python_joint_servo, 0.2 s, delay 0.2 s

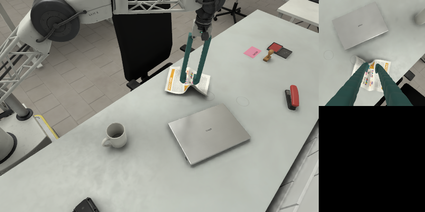R joints -62 48 46 0 86 113, 565 942 848, -1 0 -100, -79 -62 1, 38. Torso joints 185. Camera 943 306 1535, -41 45 -79, 70 71 4
arm.servo_j([-1.077, 0.834, 0.803, 0.005, 1.509, 1.980])
arm.gripper.move(0.038)
torso.move(0.185)

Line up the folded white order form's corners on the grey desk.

arm.servo_j([-1.073, 0.829, 0.859, 0.005, 1.457, 1.976])
